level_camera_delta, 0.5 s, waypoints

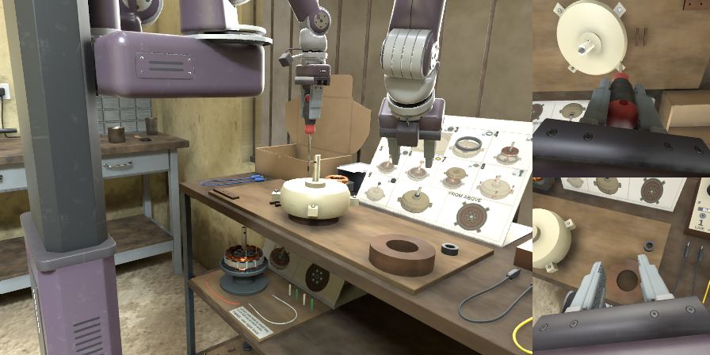R 268 131 703, 31 76 57, 89 -1 -46, 46. L 116 84 1035, -1 100 0, -42 -1 91, 32. Base. Camera 352, 0 24 97, 100 -1 0

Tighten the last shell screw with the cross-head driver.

R500500500 L464503472502372500491 B500500500
